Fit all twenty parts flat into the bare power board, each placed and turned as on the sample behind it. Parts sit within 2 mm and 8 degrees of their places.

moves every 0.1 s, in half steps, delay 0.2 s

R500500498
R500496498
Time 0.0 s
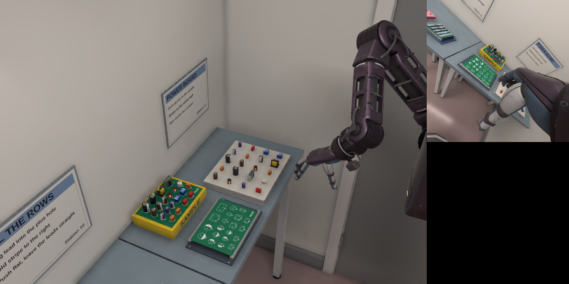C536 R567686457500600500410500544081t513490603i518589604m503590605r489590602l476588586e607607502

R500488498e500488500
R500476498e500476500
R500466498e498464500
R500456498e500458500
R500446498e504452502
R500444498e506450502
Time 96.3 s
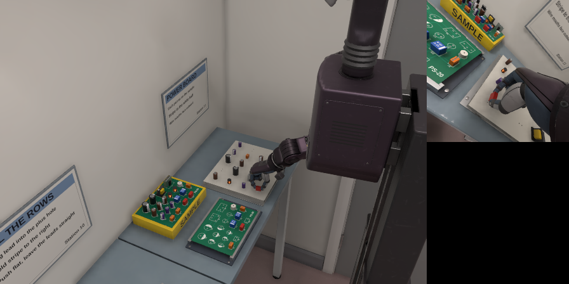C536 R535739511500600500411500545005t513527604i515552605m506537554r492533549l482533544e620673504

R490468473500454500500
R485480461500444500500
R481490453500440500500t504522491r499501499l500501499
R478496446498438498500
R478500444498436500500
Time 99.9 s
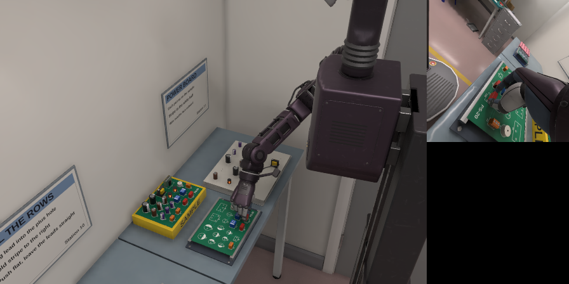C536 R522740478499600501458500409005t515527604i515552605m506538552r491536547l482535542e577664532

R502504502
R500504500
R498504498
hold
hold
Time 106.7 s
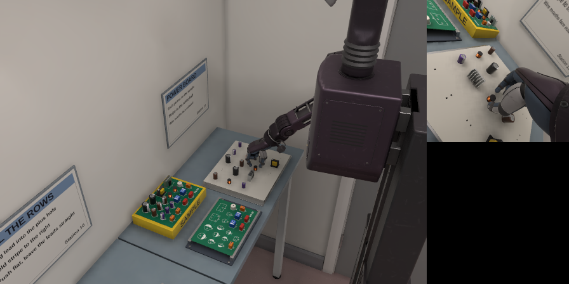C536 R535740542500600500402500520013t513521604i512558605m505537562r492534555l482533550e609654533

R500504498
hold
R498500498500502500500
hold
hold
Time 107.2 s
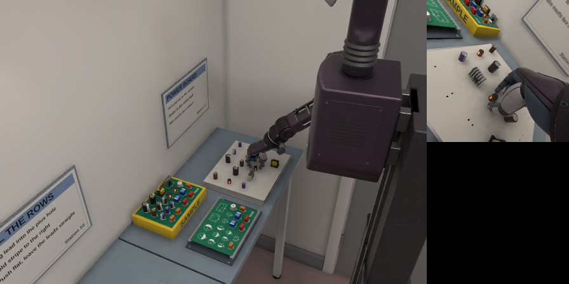C536 R535742542500600500402500521013t513521604i512558605m505537562r492534555l482533550e609656532

hold
Rt500504500i500496500
hold
Rt500504500i500496500
Rt500503500i500495500
Rt500503500
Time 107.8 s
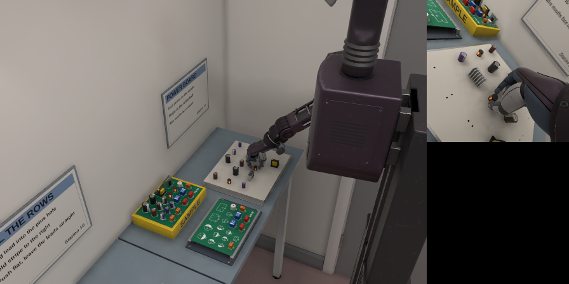C536 R535742542500600500402500521009t513524604i513555605m505537562r492534555l482533550e609656532

Rt500503500i501495500
Rt500504500i501495500
Rt500501499i500497499
Rt501506498i501494497m500500498r500500499l501500499
Rt501511497i501490496m500500497r500500497l501500498
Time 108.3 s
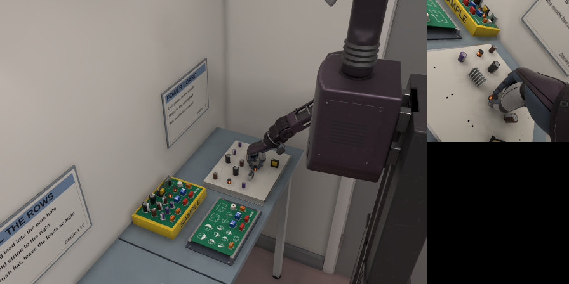C536 R535742542500600500402500521004t513527605i513550606m505537562r492534555l482533550e609656532

Rt501512496
Rm500500497l501500498
Ri502489497r500500498l500500498
Rt501510497i502489496m500500497r500500498
Rr500500498l500500498
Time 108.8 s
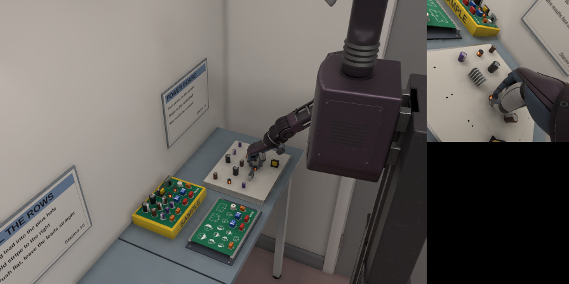C536 R535742542500600500402500521002t513528604i513550605m505537559r492534552l483533547e609656532

hold
R500494498m500500498r500500498l500501498
R500490498
R500484498
R498478500t502511497m500500498r500501498l500501498
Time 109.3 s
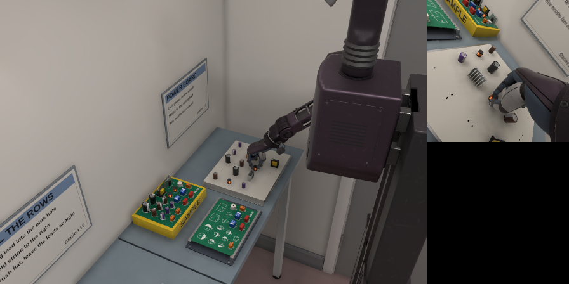C536 R535741542500600500402500521003t513528604i514549605m505537556r492534550l482534545e609656532

R498464500
R498458498
R498468498m500501498r500501499
hold
hold
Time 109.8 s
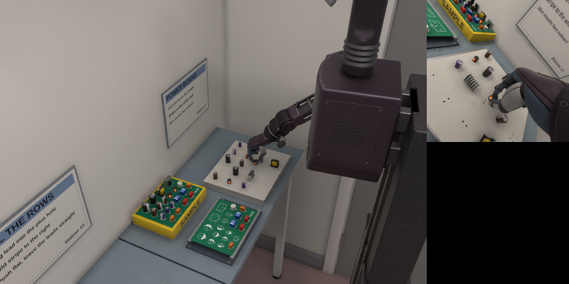C536 R535734542500600500402500521003t513528604i514549605m505537554r492535547l482535543e611651534

hold
R493488485500484498500
R486476471500468498500
R474476448500454500500
R467484428500444500500
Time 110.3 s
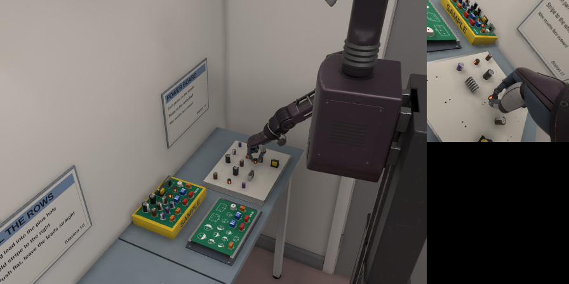C536 R534732540500600500401500515003t513528604i514549605m505538552r492535547l482535543e611649536

R458490409500438500500
R455496401500438500500
R451498392498436500500
R451500392498436500500
R451498392498436500500
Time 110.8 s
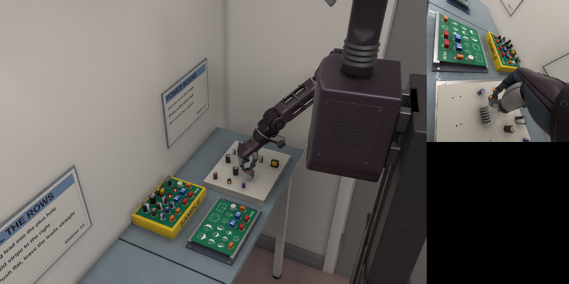C536 R525729521500600501406500466003t513528604i514549605m505538552r492535547l482535542e599645543

R449498390500436500500
R449498390500436500500
R451500394500438500500
R457506403498438500500
R460512413498438500500
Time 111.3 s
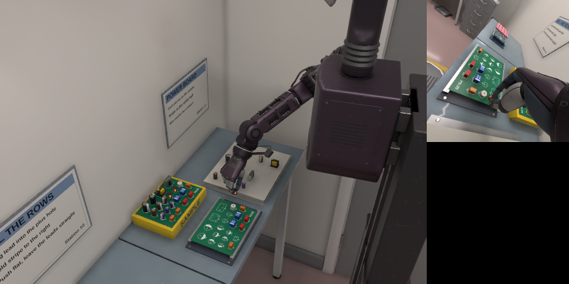C536 R512729492500600500442500419003t513528604i514549605m505538552r492535547l482535542e576657538

R470526436500446500500
R481536457500458500500
R492534477500478500500
R499526492
R502516500
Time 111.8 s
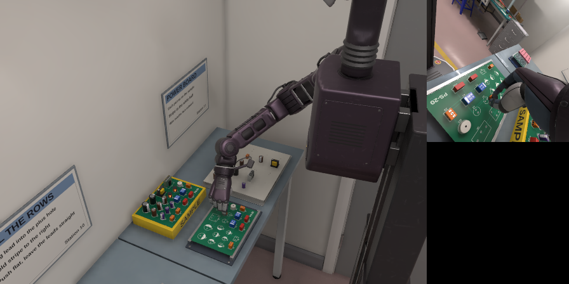C536 R505735477501600500478500403003t513528604i514549605m505538552r492535547l482535542e561664530

R500510500
hold
hold
R500500498
hold
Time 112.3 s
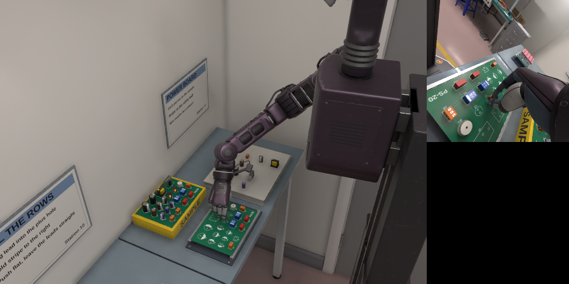C536 R505738477501600500479500402003t513528604i514549605m505538552r492535547l482535542e560666528

hold
R500504496
R498508494502498502500
R500508498
R502504502
R500500502
R496500498
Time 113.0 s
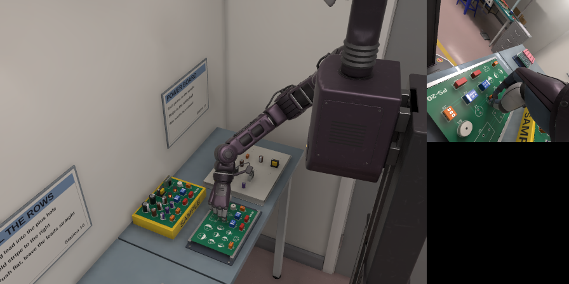C536 R505740477500600500479500402003t513528604i514549605m505538552r492535547l482535542e560666527

R496500494
hold
R502500494
R504500498
R502502500
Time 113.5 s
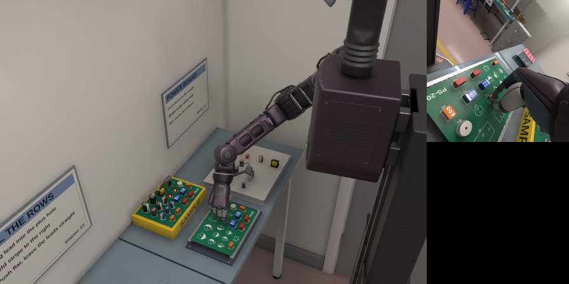C536 R505740477500600501479500402003t513528604i514549605m505538552r492535547l482535542e559666527

R500500502
R498500500
R498500498
R500500496
R500500496
